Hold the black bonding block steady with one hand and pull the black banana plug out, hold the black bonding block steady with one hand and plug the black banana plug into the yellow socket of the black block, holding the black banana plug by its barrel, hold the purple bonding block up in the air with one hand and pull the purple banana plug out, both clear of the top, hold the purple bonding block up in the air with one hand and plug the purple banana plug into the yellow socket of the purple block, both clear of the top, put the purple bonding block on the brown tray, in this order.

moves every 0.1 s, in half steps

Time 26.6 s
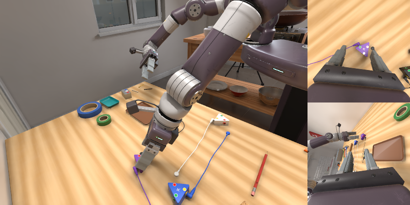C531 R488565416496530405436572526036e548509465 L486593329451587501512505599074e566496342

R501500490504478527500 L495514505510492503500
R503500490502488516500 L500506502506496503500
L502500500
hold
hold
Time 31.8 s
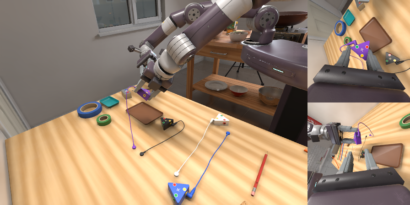C531 R489565414502532405424562519036e547512464 L486571386446574541578562493047e578493362

R502498498 L502490529480550515500
R503498490 L501492522480552515500
R505500482502500500500 L501494518480552515500
R504504474 L502494514480550515500
R504508470 L502494512482548515500
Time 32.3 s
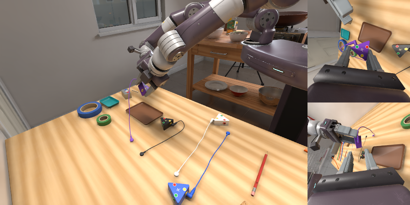C531 R489566412502533406424562520036e547512462 L485569392455575549558566452047e575496362

R504508474 L503496509484542514500
R503504480 L501496504488532510500
L502498500493516505500
hold
R504498499
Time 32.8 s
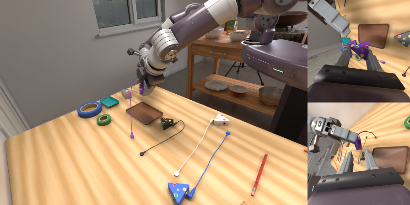C531 R489567407502533406424562520036e547513460 L485569393462577552535564432048e572499362

L504496501500500500500
hold
hold
hold
hold
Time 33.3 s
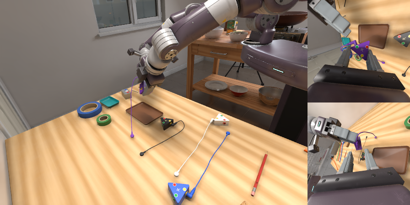C531 R489567407502533406424562520036e547513459 L486569393462577552535564431048e572499362

hold
hold
hold
R497498479498498500482
R493500463496496501500
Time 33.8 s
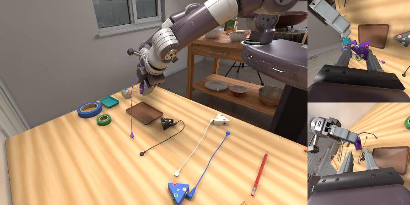C531 R488567405503532405424563519024e546514459 L486569393462577552535564431048e572499362

R496502461
R500504470
R503504478
R502502486
R503500492
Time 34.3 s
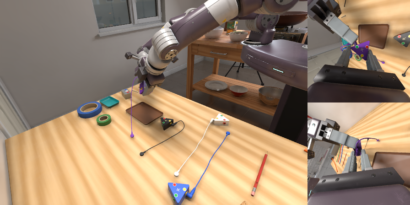C531 R487569398504531405424562517018e546517455 L486569393462577552535564432048e572499362

hold
hold
R502496500500500500482
hold
hold
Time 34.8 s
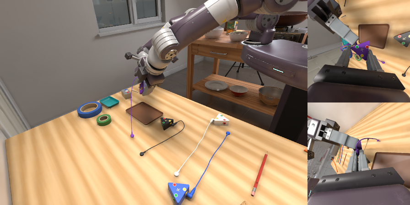C531 R487569397504531405424563517008e546518455 L485569393462577552535564432048e572499362

L504498499
hold
hold
R505498507
R506498513
R509498522
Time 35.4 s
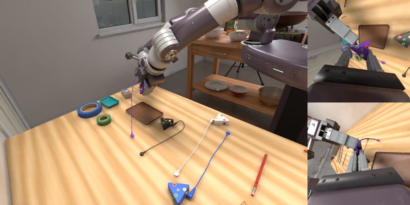C531 R488569398504531405424562518008e546517455 L486569394462576552535564432048e573499362

R510500528
R512500530
R510500528 L503498496498502502500
R511498522504502503500 L504498501493510505500
R512498518508504503500 L503498505488520510500
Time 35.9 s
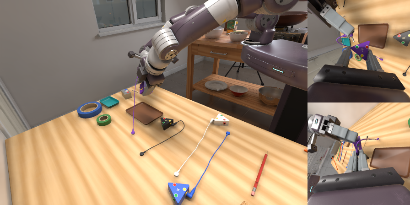C531 R489569404503531405424562518008e547514458 L486569393463577552534563430048e572499362

R515496518515506506500 L505500507482532515500
R519496521519506507500 L507502507475540521500
R521492519521508505500 L509502507472544522500
R520492517522510501500 L509502507470544522500
R520490513520510499500 L509504507470544522500
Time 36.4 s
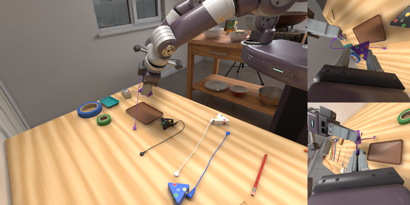C531 R494568410494546412423554534008e552499459 L487570395466581547493548412047e572500364

R521490509521510497500 L509504507470546522500
R519490505519512497500 L511504508472546522500
R516490502519512495500 L511504508472546522500
R514490498518512490500 L511504508470544522500
R513492496516512488500 L511504506470544522500
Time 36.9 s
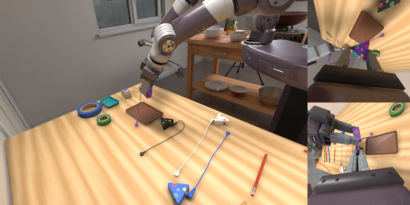C531 R497566411487561421430551551008e558487457 L489572398467586539449519416047e574499368

R509494491514514488500 L509504505472546522500
R506496489512514486500 L509506505472546522500
R502498486511512483500 L509506505470544522500
R500500486509512483500 L512506504470544522500
R496504485507512483500 L512506504470546522500
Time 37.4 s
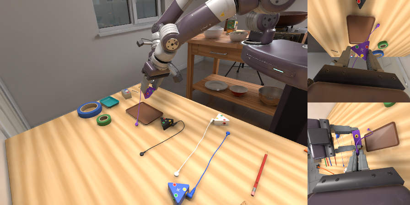C531 R498566408487570430445554564008e560483453 L491574399463587531419486444047e577499370

R494506483505512482500e493504491 L510506503473544520500e515510506
R494506485502508484500e486514488 L508504503477536517500
R494506487502506488500e487516492 L506502501484526514500
L504500501491514507500
L504498501498504502500
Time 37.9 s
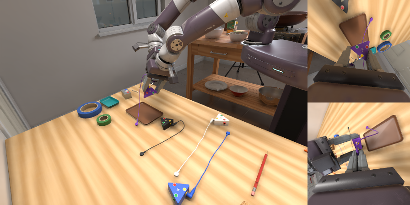C531 R496568405491573432456558568008e557485450 L492576400459587527410466473048e580500372

hold
hold
hold
R500498498
R497498495
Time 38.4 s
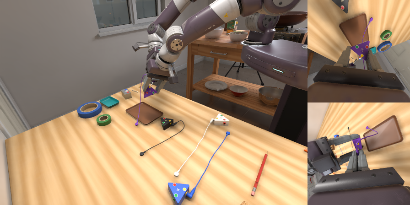C531 R496568405491573432456558568008e557485450 L493576400459587527410466473048e580500372

R493498495500502500500
R493498493
R495500493502502500500
R497504491
R497504491
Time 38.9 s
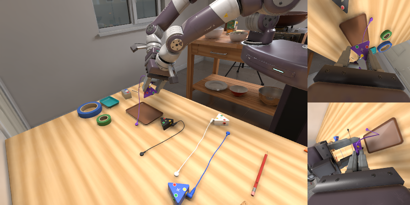C531 R494569403491574433457558569008e556486449 L493576400459587527410466473048e580500372

R497504491
R495504491500500502500 L504496501
R496504489 L504496501
R496504489 L506494503502502500500
R496504489500502502500 L505492505
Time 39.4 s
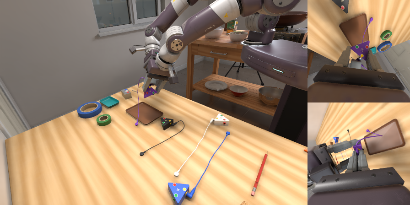C531 R493570401491573433457558569008e555488448 L493576400459587528410466473048e580500372

R496504489 L505492505
R494506487 L505492507
R494508487 L507490509502504502500
hold
R497504491498502502500
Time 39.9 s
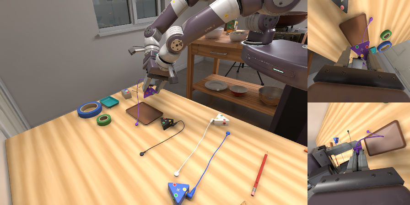C531 R492571400490573433457558569008e555490447 L493576400459587528410466473048e581500372

hold
hold
R500500498 L506496503500502500500
R502498502502500500500 L502498498500500500500
L503500496
hold
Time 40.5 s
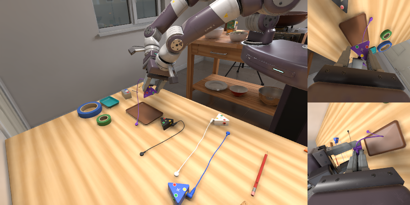C531 R492571400491573433456558569008e555490447 L493576400459587528410466473048e580500372

hold
hold
R504496503500500500510
hold
hold
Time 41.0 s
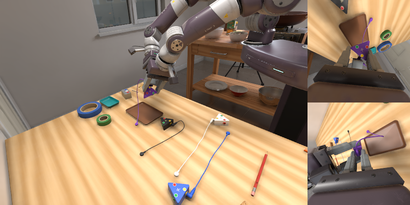C531 R492570400491573433456558569018e555490447 L493576399459587527410466473048e580500372

L502498498
R503492507
R504480517
R505468535
R504462553
R502470569 L502498500494504501500
